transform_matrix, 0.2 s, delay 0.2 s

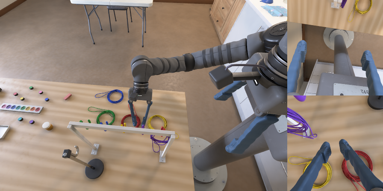R 557 33 136, -2 59 -81, 100 3 -1, 20. L 319 119 406, 0 0 -100, 0 -100 0, 124. Camera 506 287 707, 7 -58 -81, -99 -12 0
right matrix: -0.018 1.000 -0.022 0.557 0.810 0.027 0.586 0.033 0.586 -0.007 -0.810 0.136; gripper: 0.020
left matrix: 1.000 0.002 0.000 0.319 0.002 -1.000 -0.002 0.119 0.000 0.002 -1.000 0.406; gripper: 0.124

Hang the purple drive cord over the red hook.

right matrix: -0.020 1.000 -0.017 0.541 0.774 0.027 0.632 0.039 0.633 0.000 -0.775 0.121
left matrix: 1.000 0.002 -0.001 0.319 0.002 -1.000 -0.002 0.119 -0.001 0.002 -1.000 0.406
